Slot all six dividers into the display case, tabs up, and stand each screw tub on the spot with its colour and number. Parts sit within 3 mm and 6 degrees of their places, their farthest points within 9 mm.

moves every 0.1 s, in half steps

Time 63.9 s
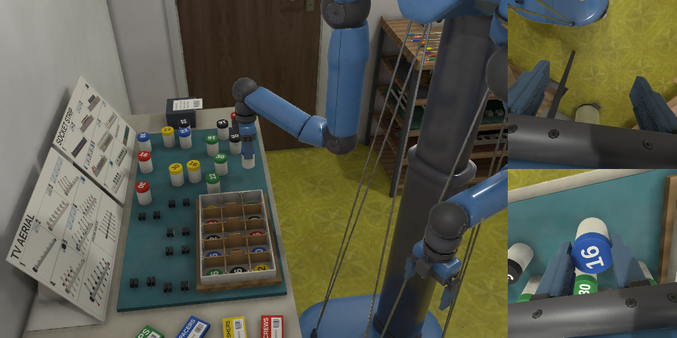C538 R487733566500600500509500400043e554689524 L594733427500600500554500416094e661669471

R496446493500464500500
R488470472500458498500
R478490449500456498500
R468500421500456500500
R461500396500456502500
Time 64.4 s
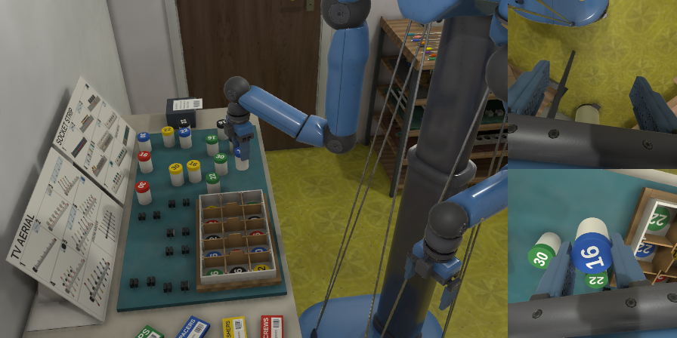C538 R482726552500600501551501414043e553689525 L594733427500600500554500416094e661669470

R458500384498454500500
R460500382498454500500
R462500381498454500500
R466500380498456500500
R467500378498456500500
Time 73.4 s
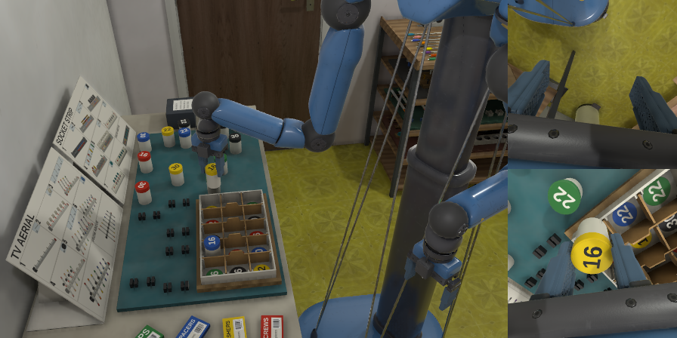C538 R463724530500600500595501470043e538689527 L594733427500600500554500416094e661669470

R544500426500430498500
R547500427500432498500
R545500430498434500500
R539508439498442500500
R529518451500454500500
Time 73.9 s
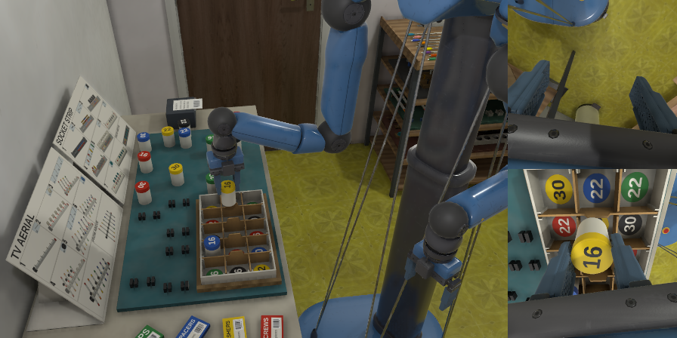C538 R475725511500600501595500530043e549690526 L595733427500600500554500416094e661669470

R516522470500472500500
R508520488498488498500
R502512498
R500504500500500500500
hold
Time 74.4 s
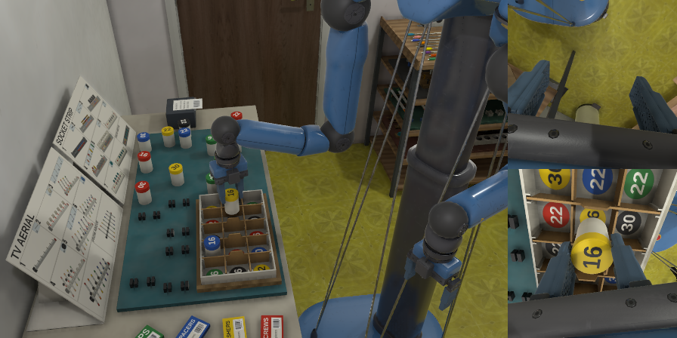C538 R476729508500600500592500539043e552689527 L594733427500600500554500416094e661669471

hold
R502512500
R502526500500502500500
R500544500
R500554500
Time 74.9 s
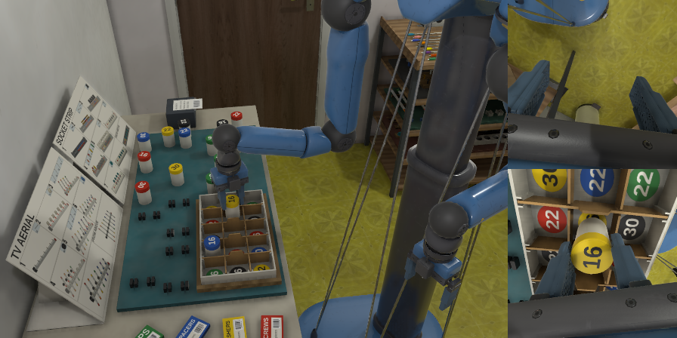C538 R477737508500600500592500538043e553689527 L595733427500600500554500416094e661669471

R500546502
R500532500500500502510
R500516500500500502508
R500506500500500500500
hold
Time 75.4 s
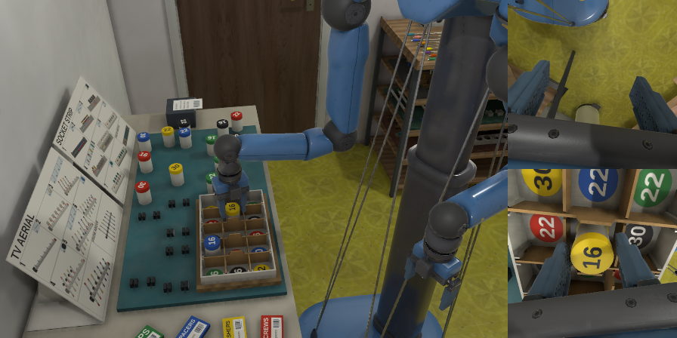C538 R477743508500600500592500538051e554689528 L595733427500600500554500416094e661669471

hold
hold
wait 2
R500488500
R500478500
R500470500
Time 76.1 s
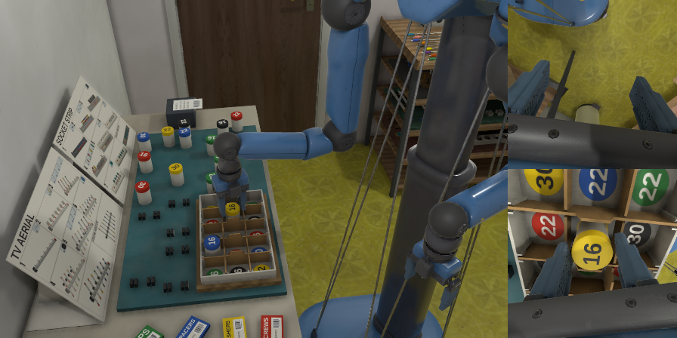C538 R477741508500600500592500538051e554689528 L595733427500600500554500416094e661669471

R499466504500502500500
R496478519500510500500
R493492538500522500511
R487498566500538500500
R482500591500552500500
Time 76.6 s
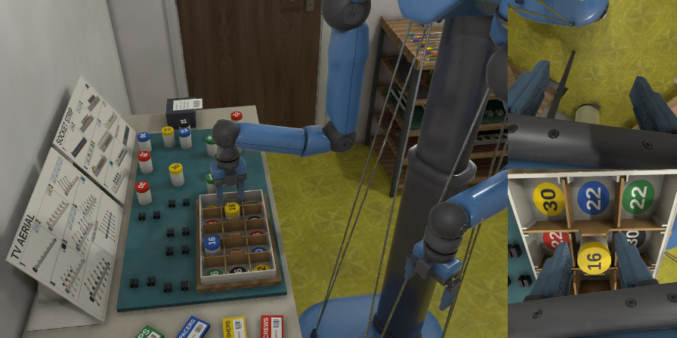C538 R475736517500600500598500522051e553689527 L595733427500600500554500416094e661669471

R481500606500560500500
R480500612500562500500
R478500615502564500500
R476500613502564500500
R478500613502564500500
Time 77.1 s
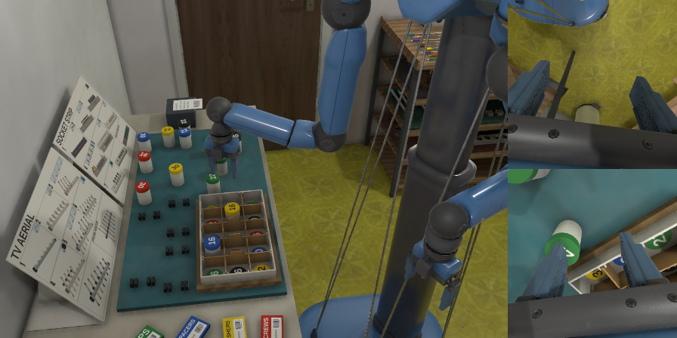C538 R469736547500600500593500463062e545689528 L595733427500600500554500416094e661669471

R479500610502564500500
R481500598500556500500
R484500581500544500500
R490498551502528500500
R497498523502514500500
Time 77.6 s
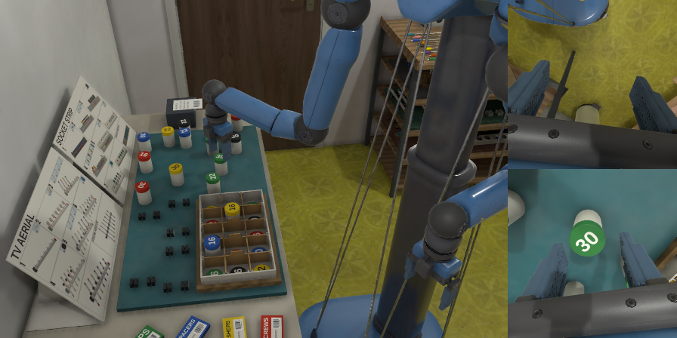C538 R464736571500600499566499425062e534688535 L594733427500600500554500416094e661669471

R500500508
R500500502
hold
hold
R500508500
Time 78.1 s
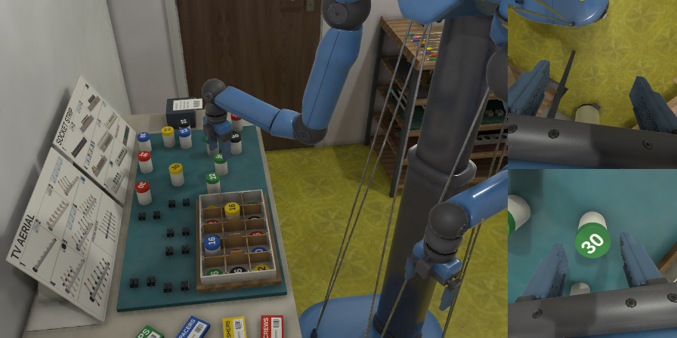C538 R464736572500600500565500424062e534688535 L595733427500600500554500416094e661669471

R500516498
R500522498
R500524500500500500470
R500516500
R500508500
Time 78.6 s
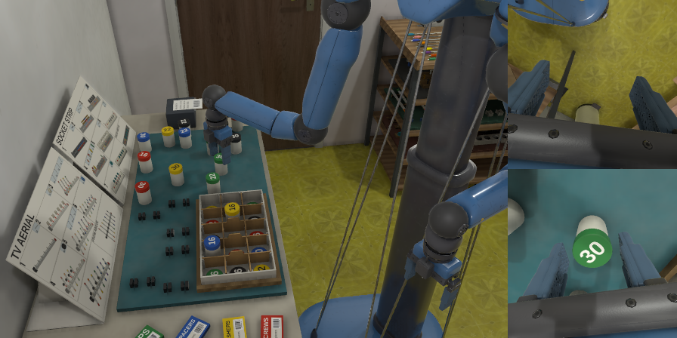C538 R464741572500600500565500424052e534688535 L594733427500600500554500416094e661669471

hold
hold
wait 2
R500490500
R500476500500498500500
R500444500500490500500
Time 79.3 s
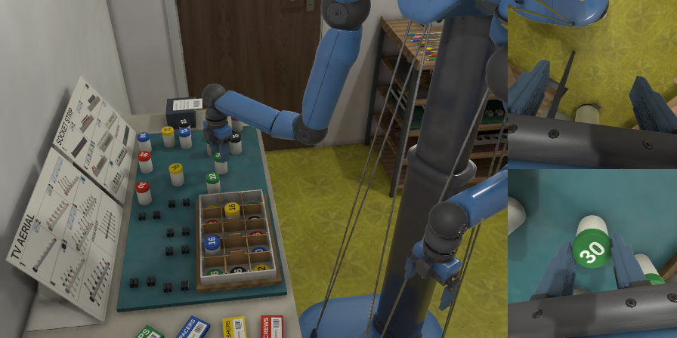C538 R464739572500600500565500424043e534688535 L594733427500600500554500416094e661669471

R500416498500478500500
R501414494500460500500
R503430485500444500500
R506460458502436502500
R510486429503432504500
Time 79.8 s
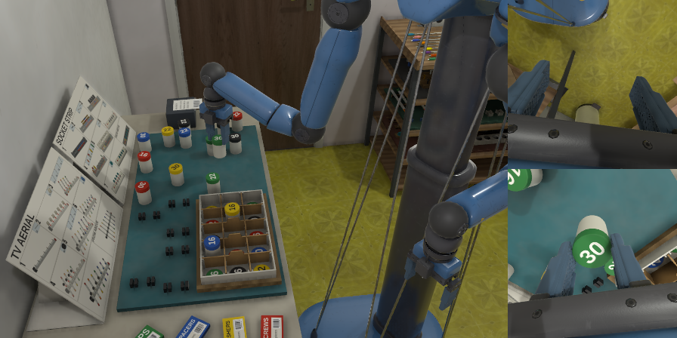C538 R465721567499600501591501458043e533688534 L594733427500600500554500416094e661669470

R517496401501432504500
R521498381501432504500
R523500373500432502500
R523500373500432500500
R522500375500430500500
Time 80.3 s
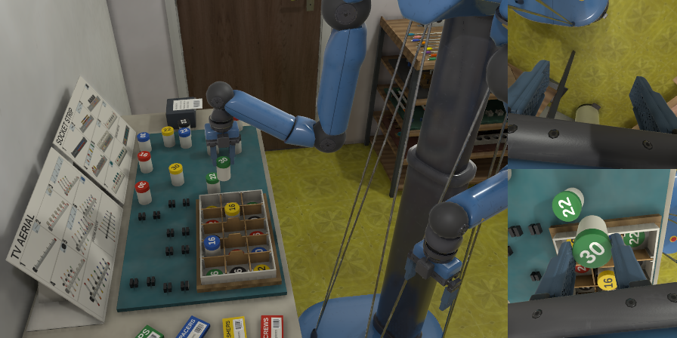C538 R470720535496600501597503523043e547689527 L595733427500600500554500416094e661669470

R520500376498430500500
R521500373498432500500
R522500375500434500500
R520500386500438500500
R517502403498448498500
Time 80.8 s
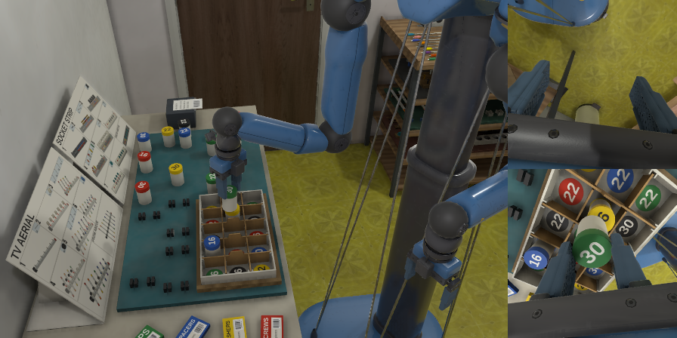C538 R476720502496600500563503577043e550690526 L594733427500600500554500416094e661669470

R511514434499466494500
R506524468502484491500
R502526487501494496500
R500522498
hold
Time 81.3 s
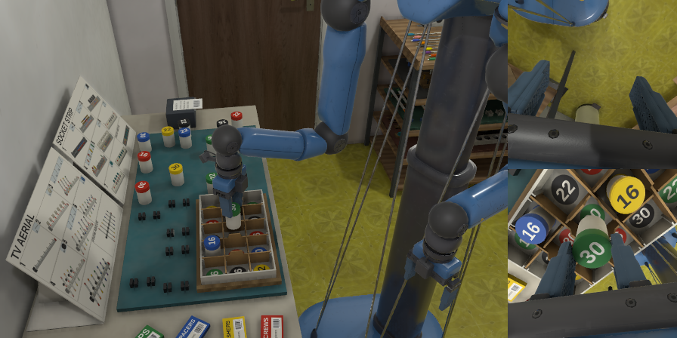C538 R478726492500600500549500587043e548689525 L594733427500600500554500416094e661669471

hold
hold
R500500498
R500502500
R500512500
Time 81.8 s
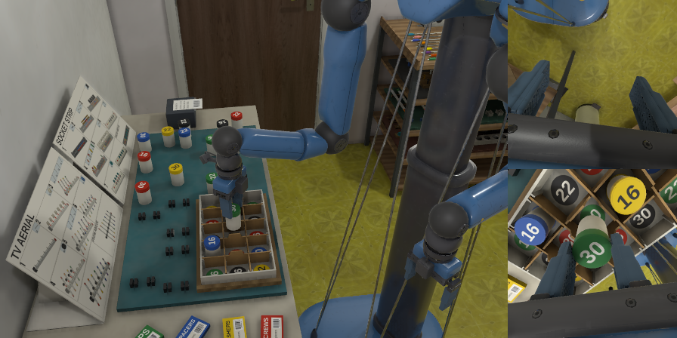C538 R478727492500600500549500587043e548689526 L595733427500600500554500416094e661669471

R500526500
R500542500
R500554500
R500546500
R500532500500500500510
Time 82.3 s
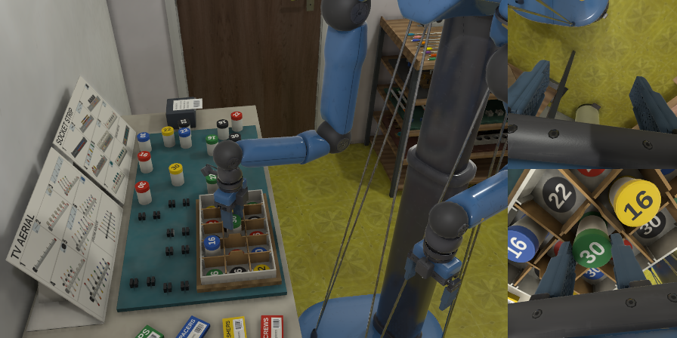C538 R478738492500600500549500587043e550690526 L595733427500600500554500416094e661669471

R500518500500500500508
hold
R502502500
hold
hold
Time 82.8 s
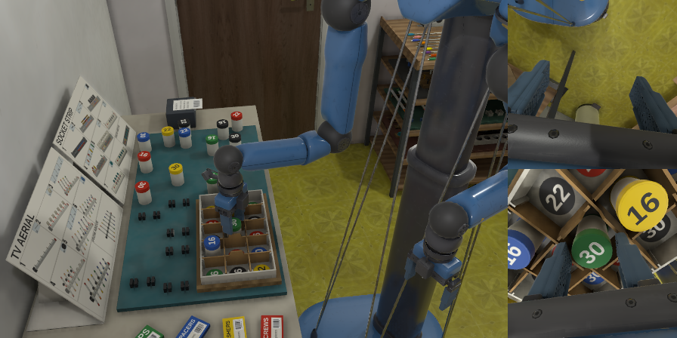C538 R478741492500600500549500587053e550690527 L595733427500600500554500416094e661669471

hold
hold
hold
hold
hold
R500488500
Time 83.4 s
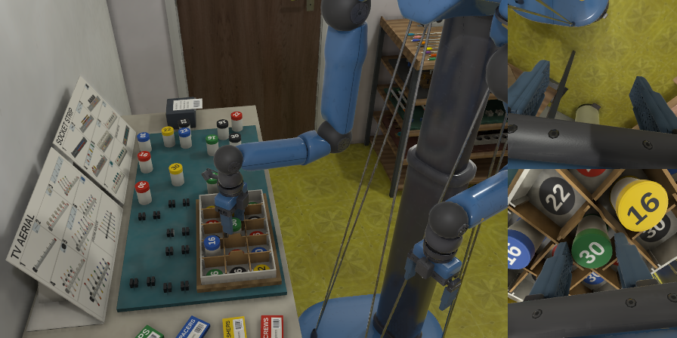C538 R478741492500600500549500587051e550690527 L595733427500600500554500416094e661669471

R500478502
R496478503
R493484507500504500511
R482490524500518500500
R468496543500532500500
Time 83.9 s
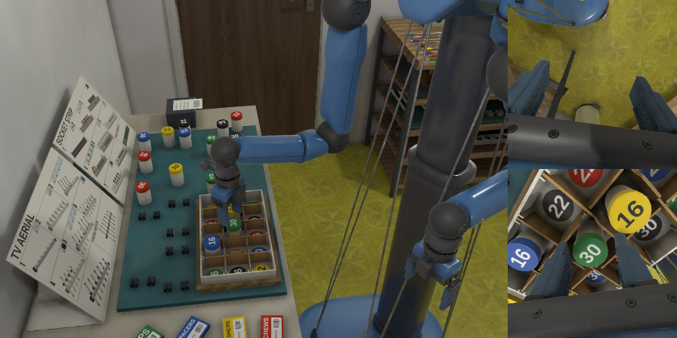C538 R475736496500600500557500582051e549690526 L595733427500600500554500416094e661669471

R450500567500546500500
R435500584500558500500
R431500592502564500500
R429500594502564500500
R430500596500564500500
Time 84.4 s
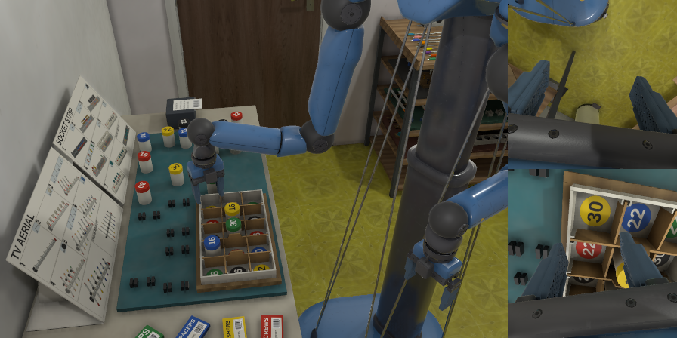C538 R457736520501600499592500538062e538689525 L594733427500600500554500416094e661669471

R430498596502566502500
R430498596502568502500
R429500594502566500500
R429500594502564500500
R431498592502564502500
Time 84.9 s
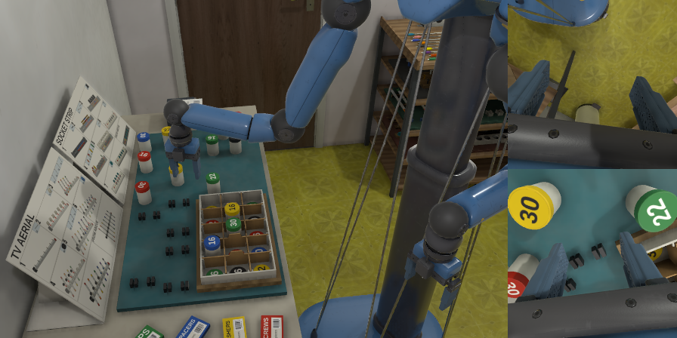C538 R440736544501600500598499482062e518684532 L595733427500600500554500416094e661669471

R439498582500556502500
R450498565500546502500
R469498541502530502500
R486498519502514500500
R495498507
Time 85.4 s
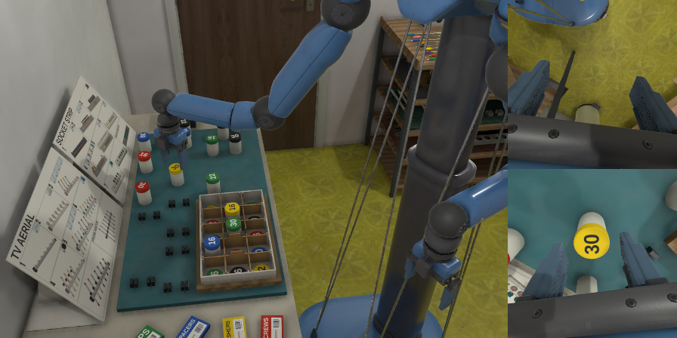C538 R428736559500600500585500447062e505677538 L594733427500600500554500416094e661669471

hold
hold
hold
R500510498500502500500
R500520498
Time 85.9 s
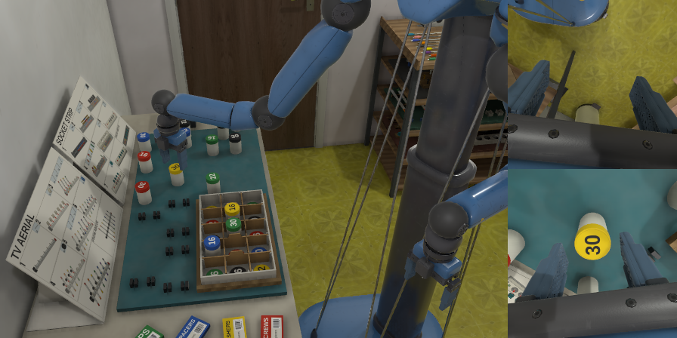C538 R428738559501600500584500446062e505677538 L595733427500600500554500416094e661669471

R500526498
R500528498
R500522500
R500514500500500502470
R500510500
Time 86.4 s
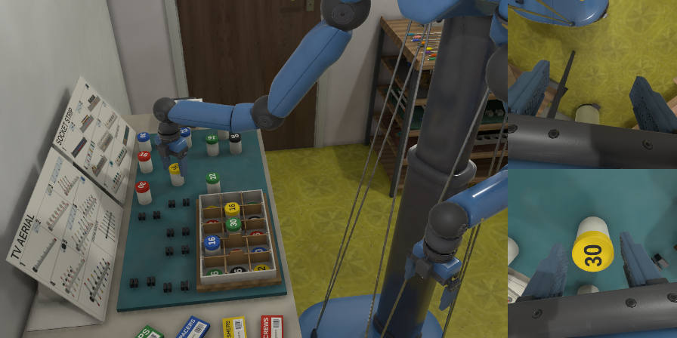C538 R428743559500600500584500446062e505677538 L594733427500600500554500416094e661669471

R502506500
R500502500
hold
hold
hold
hold
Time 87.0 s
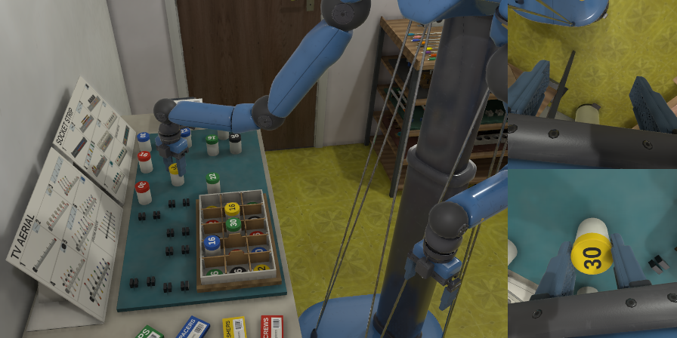C538 R428744559500600500584500446043e505677538 L595733427500600500554500416094e661669471

R500488500
R500472500500498500500
R500442500500492500500
R500416500500486500500
R505420495500474498500
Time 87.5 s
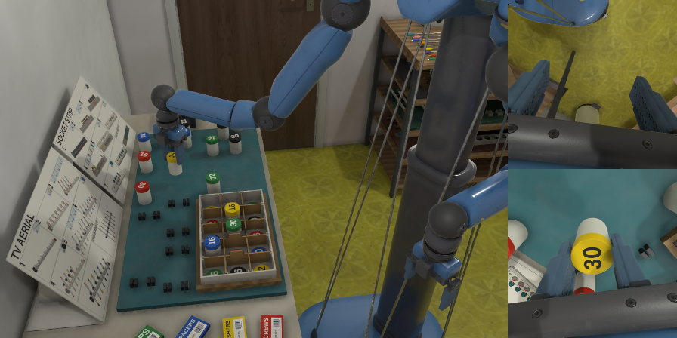C538 R428730559499600500589501454043e506677538 L594733427500600500554500416094e661669470

R512440487500464498500
R530468465500460500500
R549488439500456500500
R569498419500456500500
R581500406500458500500
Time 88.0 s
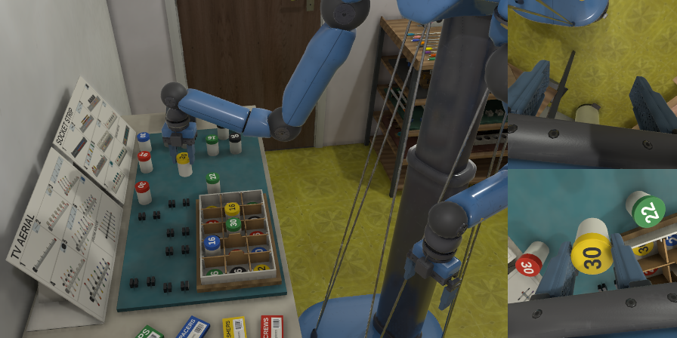C538 R441724544499600501600501492043e516683532 L594733427500600500554500416094e661669470

R584500401500458498500
R579500406500458498500
R564510424498466498500
R546520444498476498500
R524524469498486500500
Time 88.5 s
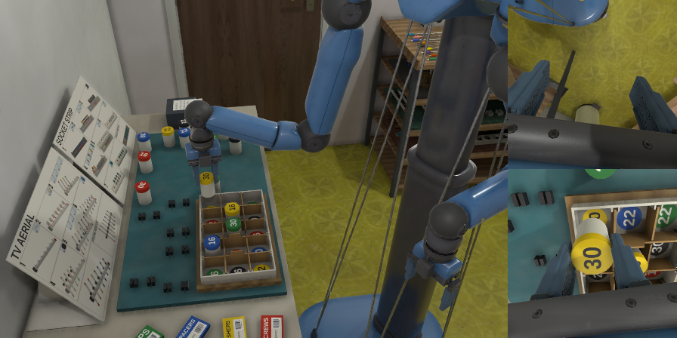C538 R458727523500600500597500524043e535688526 L595733427500600500554500416094e661669470

R510522488
R504512497
hold
hold
R500512500
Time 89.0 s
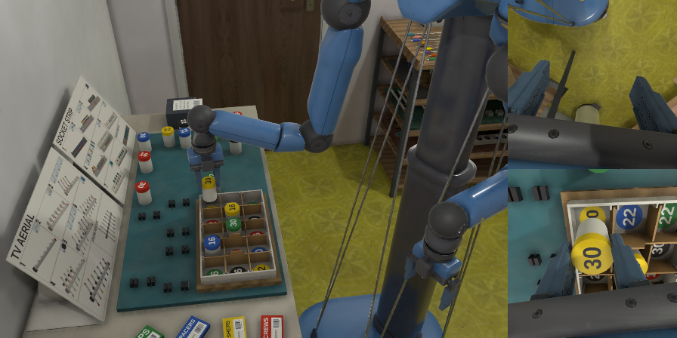C538 R459729522499600500597501525043e537689526 L594733427500600500554500416094e661669471

R498528502502500498500
R500544502
R500552500
R500546500
R500532500500500502510
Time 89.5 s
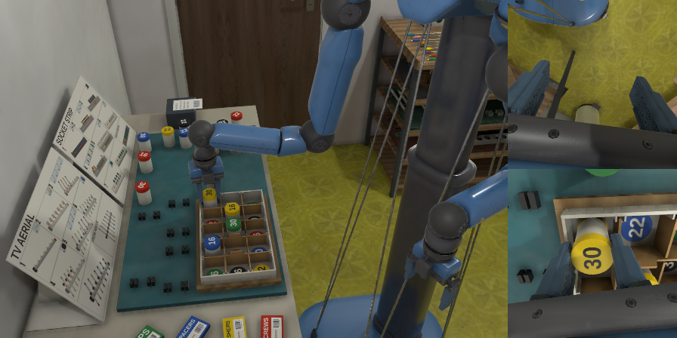C538 R459742522501600500597499525043e538689526 L594733427500600500554500416094e661669471

R502518500500500502509
R502506500
hold
hold
hold
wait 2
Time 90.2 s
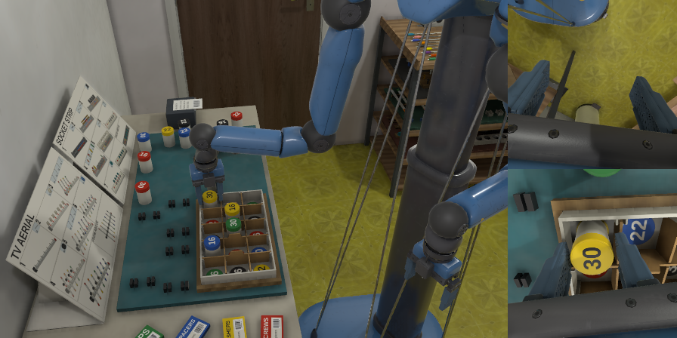C538 R459743522500600500597500525052e539689526 L594733427500600500554500416094e661669471

R500488500
R500476500
R498468500
R494466501
R477478507
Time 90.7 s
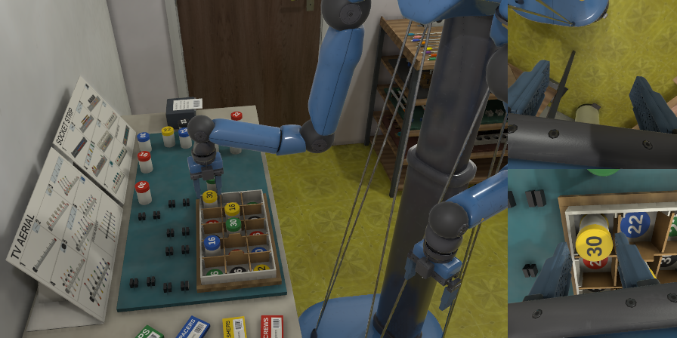C538 R458736523500600500597500525052e538689526 L595733427500600500554500416094e661669471

R456494513500498498511
R425500521500494498500
R401500526500494500500
R389500528500494500500
R384500532500492502500
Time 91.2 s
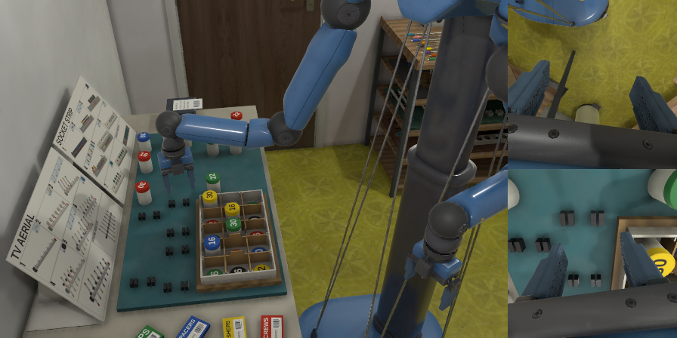C538 R433736529501600500595499530063e516683527 L594733427500600500554500416094e661669471

R384498532500492502500
R388496531500492502500
R402496528500494502500
R419498523500496502500
R446500515500496502500
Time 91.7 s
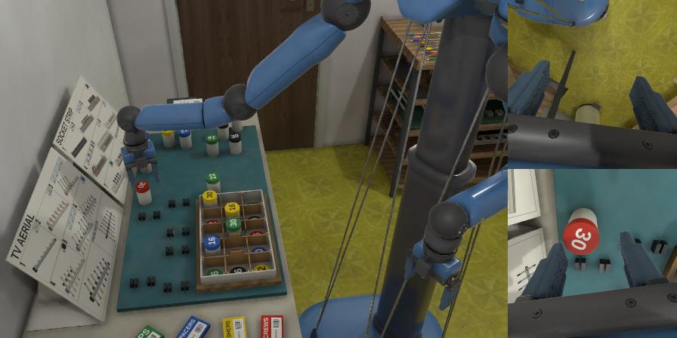C538 R406736537500600500594499535063e486663531 L594733427500600500554500416094e661669471

R473500508
hold
hold
R500498498
hold
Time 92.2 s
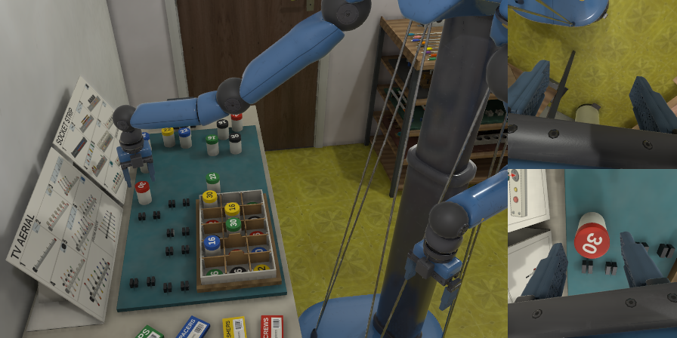C538 R404736537500600500593500536063e482659531 L595733427500600500554500416094e661669471

hold
hold
hold
R502508500
R502516500
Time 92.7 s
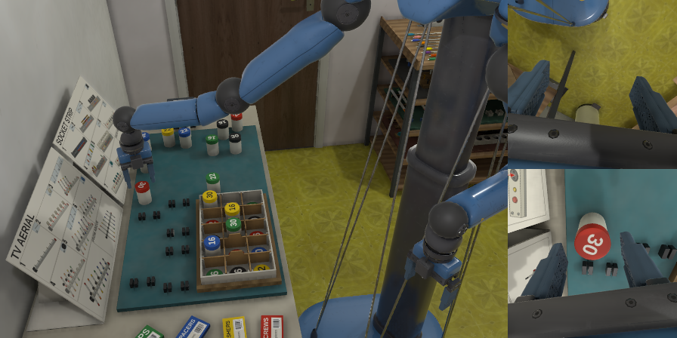C538 R404738537500600500593500536063e482659531 L594733427500600500554500416094e661669471

R500522498
R500524498500500500469
R500516500
R498506500
R500502500
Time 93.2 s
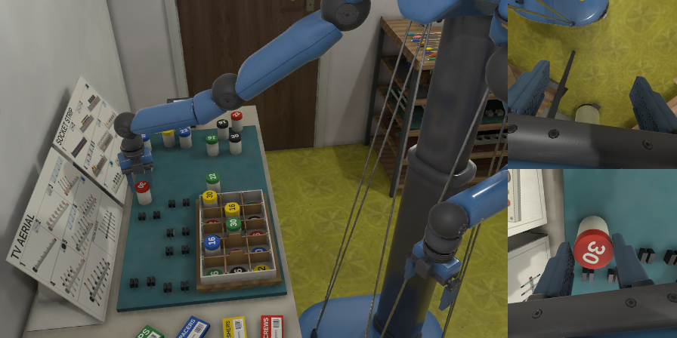C538 R404742537500600500593500536043e479656531 L594733427500600500554500416094e661669471

hold
hold
hold
hold
R500490500
R500476500500502500500
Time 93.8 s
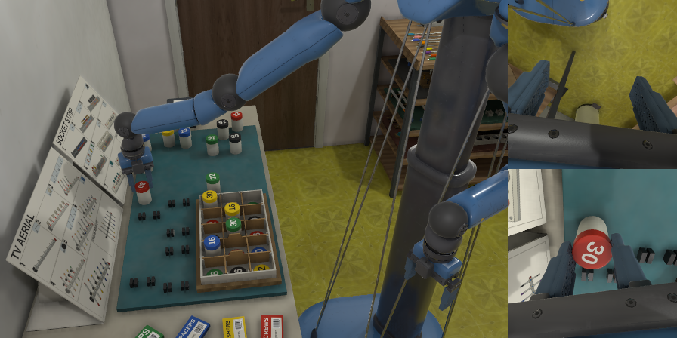C538 R404741537500600500593500536043e480656531 L594733427500600500554500416094e661669471

R500446500500510500500
R502418500500522500500
R505416497500540500500
R513430491500556500500
R530458476500566498500
